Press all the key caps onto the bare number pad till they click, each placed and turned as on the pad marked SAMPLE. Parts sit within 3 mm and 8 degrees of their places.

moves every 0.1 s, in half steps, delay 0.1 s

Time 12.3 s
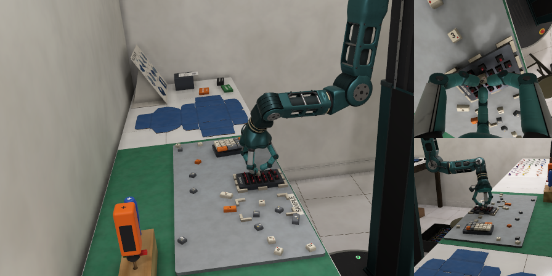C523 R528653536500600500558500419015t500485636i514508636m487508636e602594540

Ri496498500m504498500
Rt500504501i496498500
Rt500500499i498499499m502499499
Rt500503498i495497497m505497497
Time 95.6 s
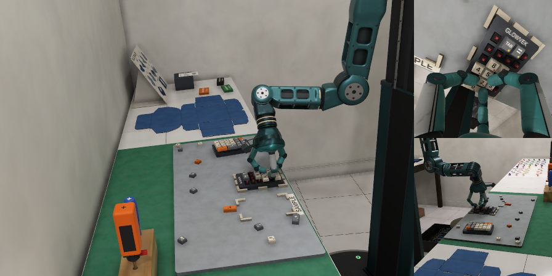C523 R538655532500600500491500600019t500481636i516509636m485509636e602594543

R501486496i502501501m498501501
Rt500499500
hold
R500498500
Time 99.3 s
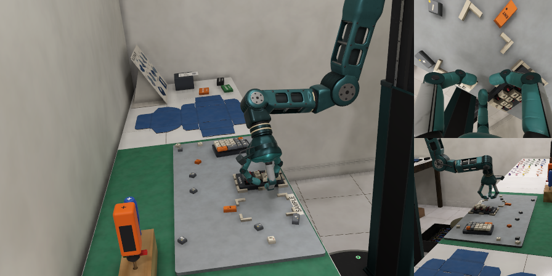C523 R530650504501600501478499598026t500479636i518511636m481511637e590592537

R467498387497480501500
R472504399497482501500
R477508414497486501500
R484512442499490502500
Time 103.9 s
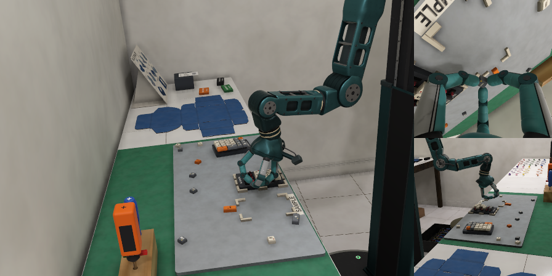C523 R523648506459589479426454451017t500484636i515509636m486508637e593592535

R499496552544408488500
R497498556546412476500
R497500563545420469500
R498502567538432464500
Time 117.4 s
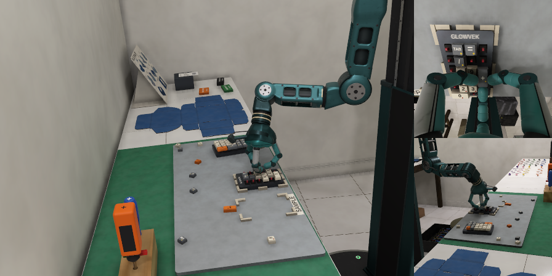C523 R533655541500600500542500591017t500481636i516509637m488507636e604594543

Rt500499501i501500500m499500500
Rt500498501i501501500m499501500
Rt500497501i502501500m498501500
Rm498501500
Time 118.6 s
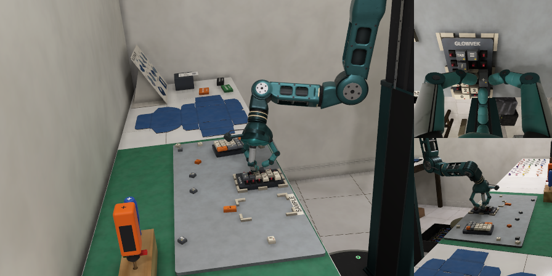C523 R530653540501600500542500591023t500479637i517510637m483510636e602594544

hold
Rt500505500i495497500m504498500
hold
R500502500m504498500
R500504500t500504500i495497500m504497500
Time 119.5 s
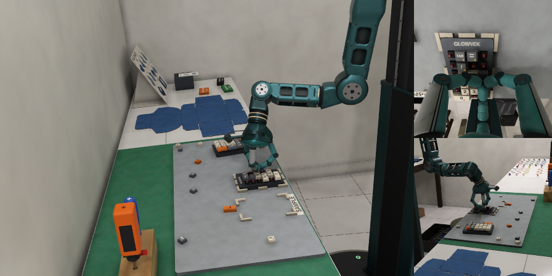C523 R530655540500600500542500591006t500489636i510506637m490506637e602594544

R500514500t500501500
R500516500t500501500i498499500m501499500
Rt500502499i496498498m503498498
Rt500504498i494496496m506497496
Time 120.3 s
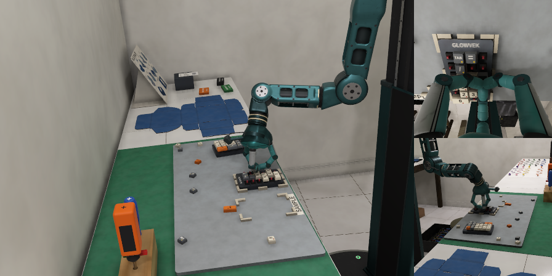C523 R530656541500600500542500591001t500492634i507504634m492505634e601594544

R511476567500506500500t500498500i499499499m501499499
R515472592500510500500t500492502i506503501m495503501
R517476614500514500500t500488502i510506502m491505502
R521482628503516499500i510506502m490506502
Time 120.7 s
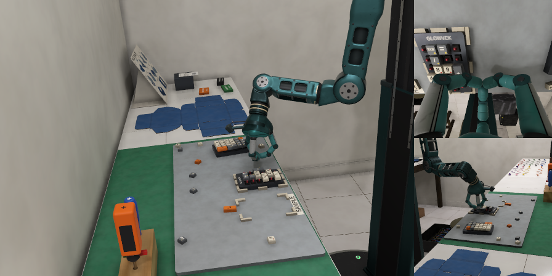C523 R532651555499600499546501589006t500487636i509505635m490506635e602594545

R521488634503518499500
R520496632503516499500t500498500m497502500
R517502620503514499500
R515506603503512499500
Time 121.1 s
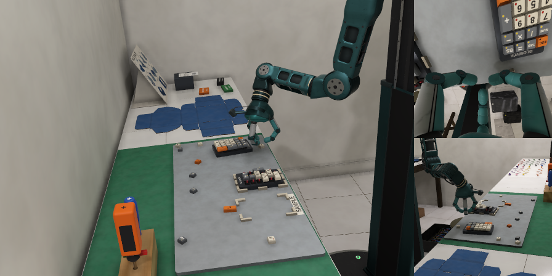C523 R537649582499600500556501583024t500480637i517510636m482510636e598593552

R512510574503510499500
R507512547
R503512522
R502508507500500500500
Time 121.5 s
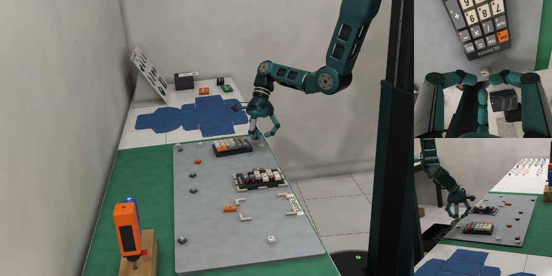C523 R539652596500600500561500579024t500479637i518510637m482510636e594591560

hold
hold
hold
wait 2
R501520498
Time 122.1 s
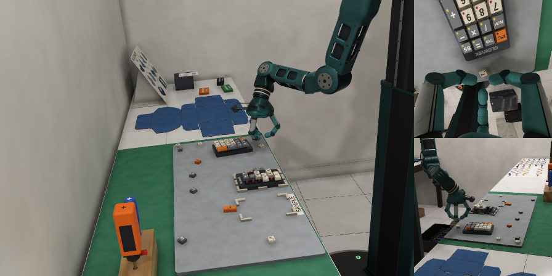C523 R539652597500600500561500579024t500479637i518510637m482510636e594590561

R503540499
R503544499
R499534502
R499520502
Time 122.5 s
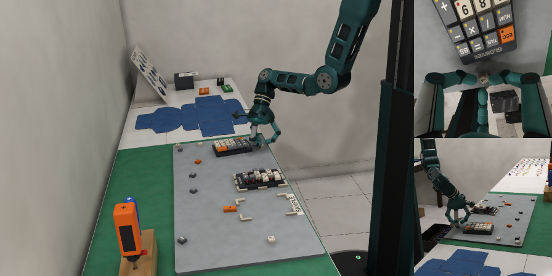C523 R539659596500600500561500579024t500479637i518510637m482510636e593590561

R500510500
hold
R501502498
Rt500504500i498499500m502499500
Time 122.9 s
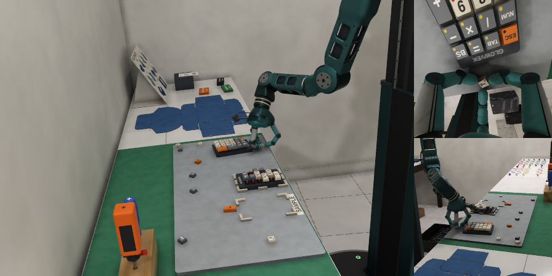C523 R539661596500600500561500579024t500479637i518510637m482510636e593590562

Rt500506500i496497500m504498500
hold
Rt500505500i496497500m504498500
Rt500500499i499499499m501500499
Rt500501497i497498497m503498497
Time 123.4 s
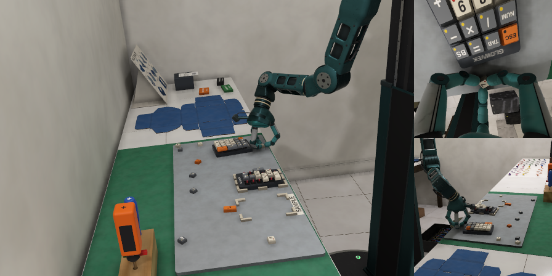C523 R539661596500600500561500579017t500485637i515508637m485509637e593590562

Rt500503496i494497495m506497495
hold
Rt500504498i494496496m507496496
hold
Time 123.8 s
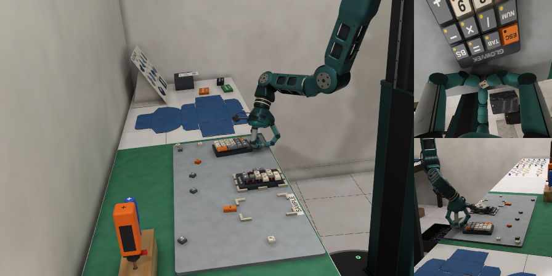C523 R539662596500600500561500579017t500484636i515508636m485509636e593590562

hold
R499488496498486499500
R498474487500472500500i493496495
R494466468504450501500
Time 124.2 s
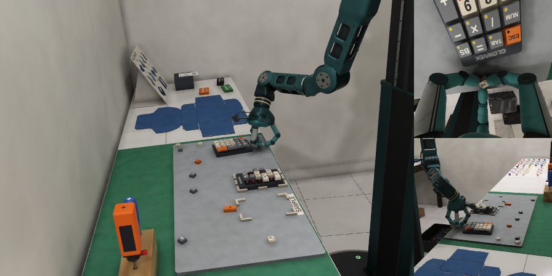C523 R539660596500600499556501583017t500484636i515508636m485509636e593590562

R494468449511434504500
R493470436522418510500
R492476432530410517500
R493484436535406521500
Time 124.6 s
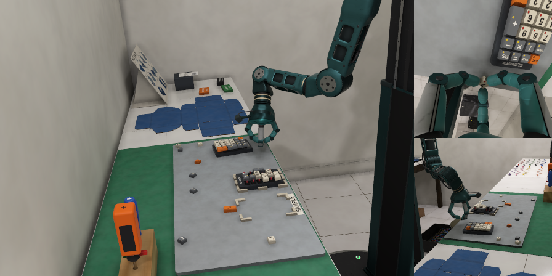C523 R538653585492599510509491599017t500484636i514508636m485509636e594591557

R494488443537406521500
R494490449536406519500
R495492454533404514500
R494494456533402507500
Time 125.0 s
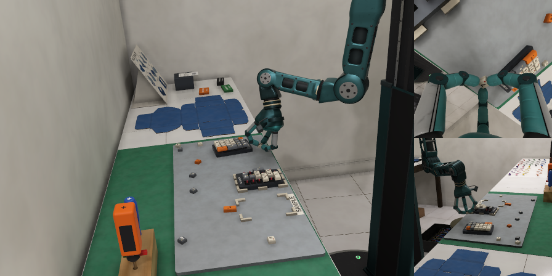C523 R536651574467592521449464578017t500484636i514508636m485509636e603594546

R495494458531402502500
R494494458528402497500
R494496458529400491500
R493496459528400486500
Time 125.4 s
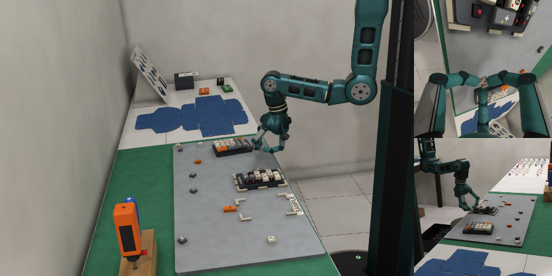C523 R534649565454588512414452518017t500484636i514508636m485509636e609594543

R491494459525402483500
R490494456522402478500
R489496454524404474500
R488498449524404468500
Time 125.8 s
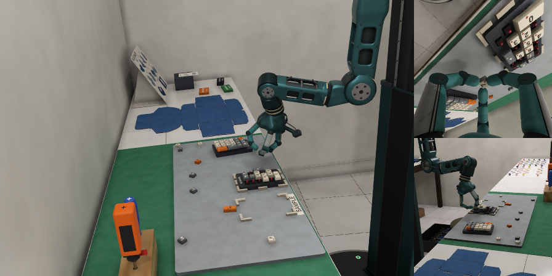C523 R533648556462593498421467448017t500484636i514508636m485509636e607594543

R488496443521404465500
R488496437519404464500
R488498430518404466500
R486500425516402474500
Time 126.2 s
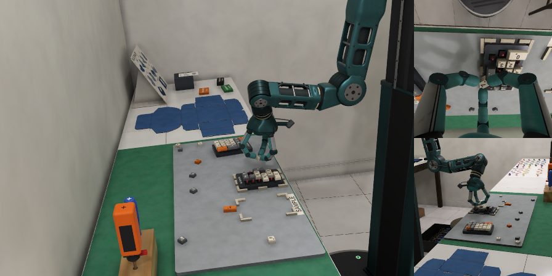C523 R531648544489599496469493405017t500484636i514508636m485509636e598593541

R486504423510402482500m507495495
R489506433505410493500
R493508447501422498500
R497508467499442502500
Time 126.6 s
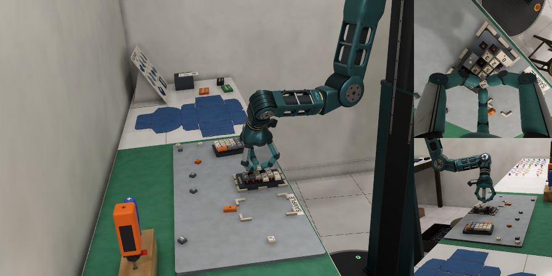C523 R529649529502600501534500406017t500484636i514508636m485509636e595592536

R499508485497462503500
R500506494497480503500
R501504498497490501500
hold
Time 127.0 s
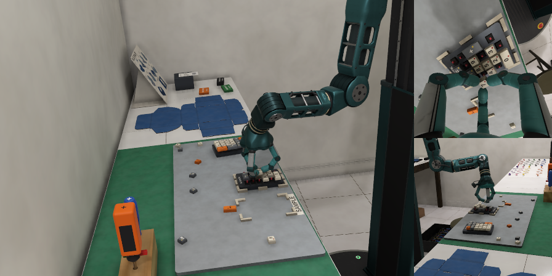C523 R528650526500600500556500417017t500484636i514508636m485509636e598593537

hold
R500500500499502502500
hold
hold
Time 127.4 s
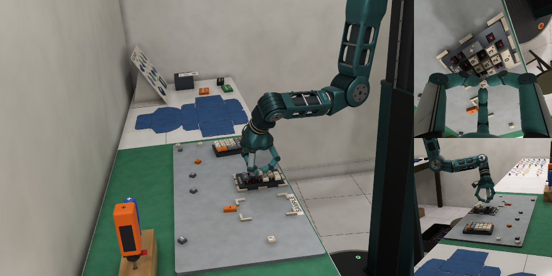C523 R528650526500600500557500418017t500484636i514508636m485509636e599593537

R499510502500506500500
R501520504500512500500
R499524502500510500500
R500520500
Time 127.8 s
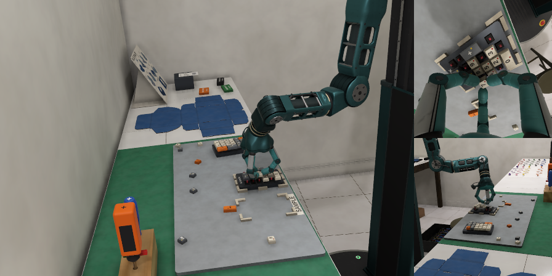C523 R528653526500600500552500415017t500484636i514508636m485509636e599593537

R500512500t500504498m507495494
R500504500t500503499i495497497m505496496
Rt500501500i498499499m502499499
Rt500499500i501500500m499500500
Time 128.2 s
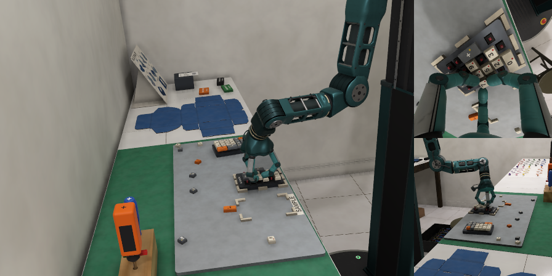C523 R528655526500600500552500415017t500484636i514508636m485509636e598593537

Rt500498499i501501500m499501500
Rt500497500i502501500m498501500
Rt500497500i502501500
hold
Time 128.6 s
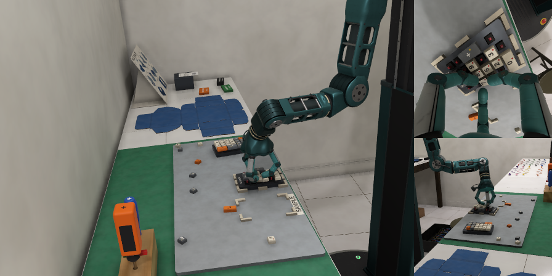C523 R528655526500600500552500415021t500481636i516509636m483510636e598593537

R503494499
R503488497
R503490499
hold
hold
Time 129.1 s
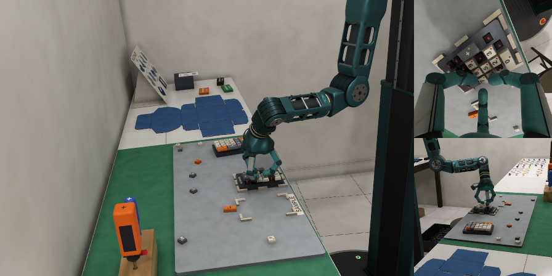C523 R529653526500600500552500415022t500480636i517510636m483510636e599593537

hold
Rt500505500i496498500m504498500
hold
R498502499t500505500i496498500m504498500
Rt500504500i496497500m504498500
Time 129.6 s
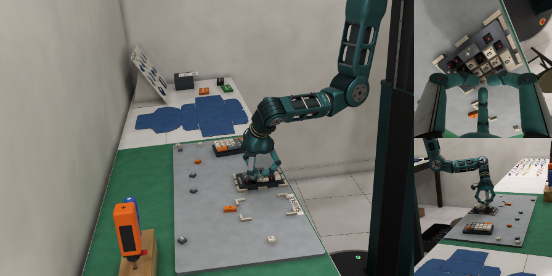C523 R529653526500600500552500415015t500485636i514508636m486508636e599593537

R500504500t500504500i496498500m504498500
R500506500i496498500m504498500
R500510500t500501499i497499498m502499498
R500514500t500501500i499499500m502499500
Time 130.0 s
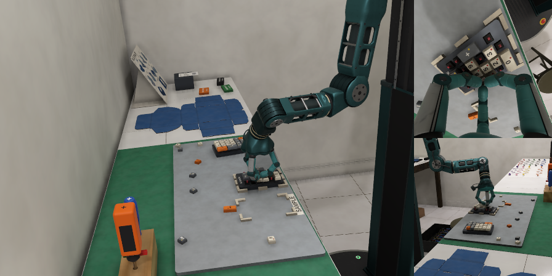C523 R529655526500600500552500415006t500489636i510506637m490506636e598593537

R500514500t500501499i498499499m502499499
R500516500501500498500t500503499i496498498m504498498
Rt500504498i493496496m506496496
hold
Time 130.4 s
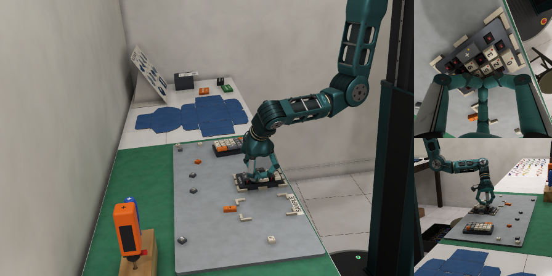C523 R528656526500600500552500415002t500491634i508504634m491505634e598593537

R502512501i496498498
hold
R503510499
R503500484501496498500
R502488465501492498500
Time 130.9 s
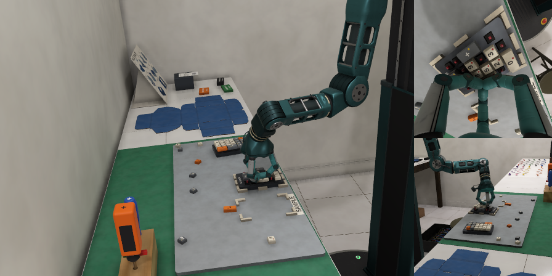C523 R528656526500600500552500415000t500492633i506504633m492504634e598593537

R500478434500484500500t500499501i501500500m500500499
R500474409500476500500t500492501i507504501m494503501
R501478386500470500500t500488503i511506503m490506502
R499482375498468499500t500490502i510506503
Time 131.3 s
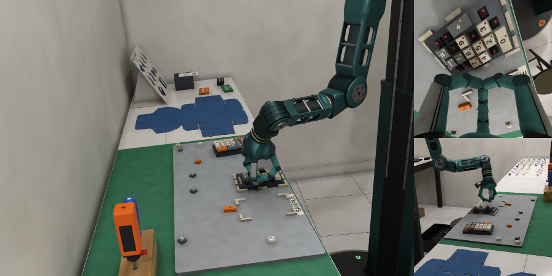C523 R528652514500600501561501421002t500490635i508504634m492505634e596593533

R499488370498466499500t500494501
R499492370499466497500m497502501
R499496368498466499500
R499498370498466499500
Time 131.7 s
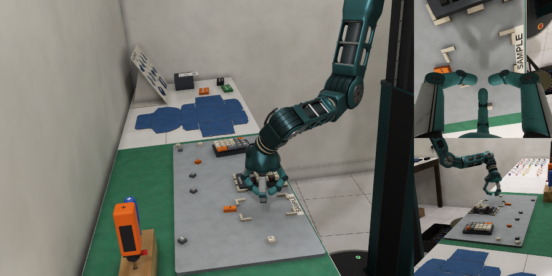C523 R528650487500600501578500437023t500479637i517510637m483510636e589589522

R500502384497470501500
R498506402497474501500
R500512434497482501500
R499514461498490499500
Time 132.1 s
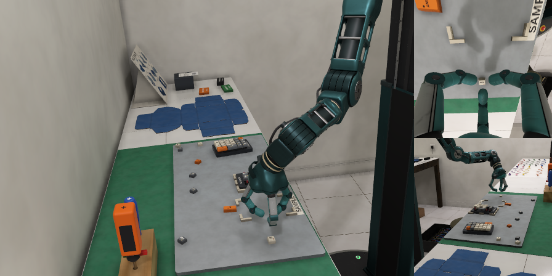C523 R528650463500600500590500456024t500479636i517510637m482510637e584582507

R500510483
R498504493
R500502500500500500500
hold
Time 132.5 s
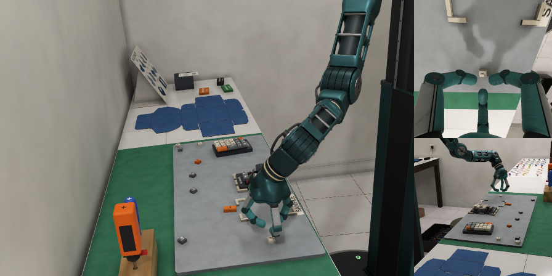C523 R528652457500600500592500460024t500479636i517510637m482510637e582579502

hold
hold
hold
R500520500
R498540499
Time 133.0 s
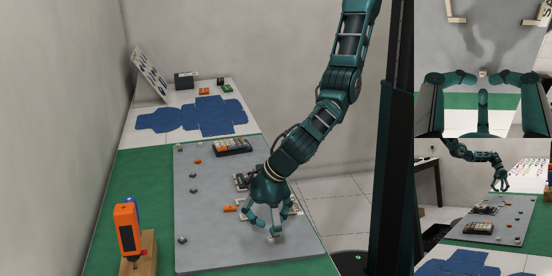C523 R528652457500600500592500460024t500479636i517510637m482510637e582579502

R500544500
R498534499
R500522500
R500512500
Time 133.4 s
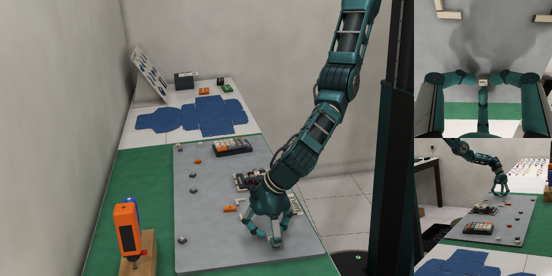C523 R528661457500600500592500460024t500479636i518510637m482510637e579576499

hold
hold
hold
Rt500506500i496497500m504497500
hold
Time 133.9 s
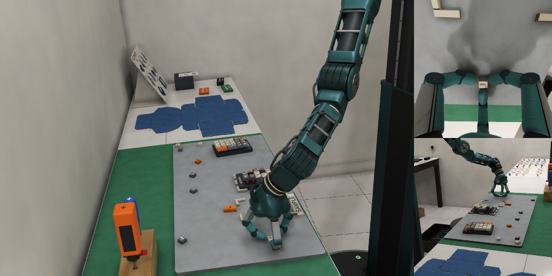C523 R528662457500600500592500460024t500479637i517510637m482510637e579575498

Ri495497500m504497500
Rt500499500i500500499m505497500
Rt500500499i498499499m501499499
Rt500503498i496497497m503498497
Rt500504498i494497497m503498497
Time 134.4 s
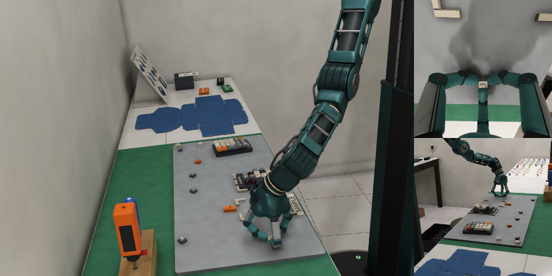C523 R528662457500600500592500460017t500482637i515509637m487508637e579575498

Rt500504498m504498497
Ri494496496
hold
hold
